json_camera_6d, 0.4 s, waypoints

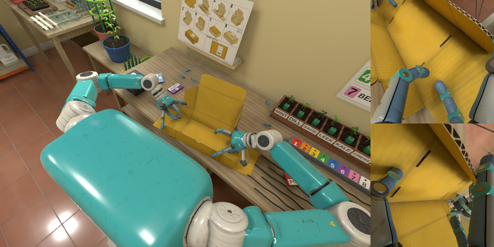R 166 79 798, -59 10 80, -57 -76 -32, 103, tips 0 -64 123, 87 0 116, 0 53 123, -100 0 105. L -41 -31 901, 57 76 32, -56 64 -52, 126, tips 0 102 103, 15 0 123, 0 -100 105, -15 0 123. Base. Camera 733, 3 -61 -79
{"right": {"position": [0.166, 0.079, 0.798], "rotation": [-0.579, 0.643, -0.502, -0.568, -0.759, -0.318], "gripper": 0.103, "thumb": [0.000, -0.064, 0.123], "index": [0.087, 0.000, 0.116], "middle": [0.000, 0.053, 0.123], "ring": [-0.100, 0.000, 0.105]}, "left": {"position": [-0.041, -0.031, 0.901], "rotation": [0.604, -0.117, -0.788, -0.559, 0.643, -0.524], "gripper": 0.126, "thumb": [0.000, 0.102, 0.103], "index": [0.015, 0.000, 0.123], "middle": [0.000, -0.100, 0.105], "ring": [-0.015, 0.000, 0.123]}, "base": [0.000, 0.000, 0.000]}

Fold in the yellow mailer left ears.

{"right": {"position": [0.165, 0.083, 0.803], "rotation": [-0.570, 0.642, -0.513, -0.567, -0.759, -0.320], "gripper": 0.103, "thumb": [0.000, -0.068, 0.123], "index": [0.087, 0.000, 0.116], "middle": [0.000, 0.053, 0.123], "ring": [-0.095, 0.000, 0.109]}, "left": {"position": [-0.041, -0.031, 0.901], "rotation": [0.604, -0.117, -0.788, -0.559, 0.642, -0.524], "gripper": 0.126, "thumb": [0.000, 0.102, 0.102], "index": [0.016, 0.000, 0.123], "middle": [0.000, -0.099, 0.106], "ring": [-0.016, 0.000, 0.123]}, "base": [0.000, 0.000, 0.001]}
